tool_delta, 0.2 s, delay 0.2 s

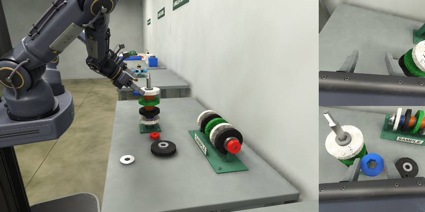R -95 225 880, 67 66 35, 46 0 -89, 49. L -152 200 1150, 72 65 25, 33 -1 -94, 59. Base. Camera 467, 0 32 95, 100 0 0

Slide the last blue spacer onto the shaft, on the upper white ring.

R587466479501500499490 L500495501501500500499 B500500500
